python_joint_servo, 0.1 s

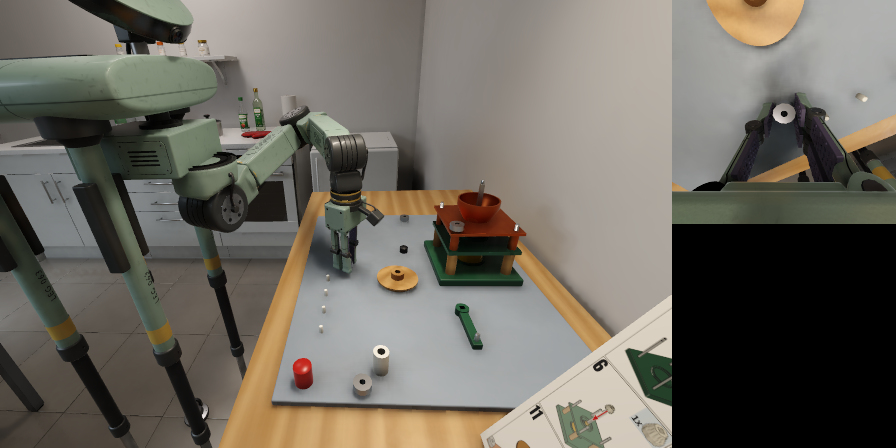R joints -69 108 73 138 66 88 -38, 524 -26 41, 0 0 -100, -55 -84 0, 26. Torso joints 610. Base. Camera 551 -617 429, -7 89 -45, 100 6 -4
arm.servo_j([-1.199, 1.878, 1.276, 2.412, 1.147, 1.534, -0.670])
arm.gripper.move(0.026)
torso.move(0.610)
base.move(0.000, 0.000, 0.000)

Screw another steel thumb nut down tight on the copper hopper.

arm.servo_j([-1.204, 1.912, 1.242, 2.348, 1.097, 1.558, -0.732])
arm.gripper.move(0.016)
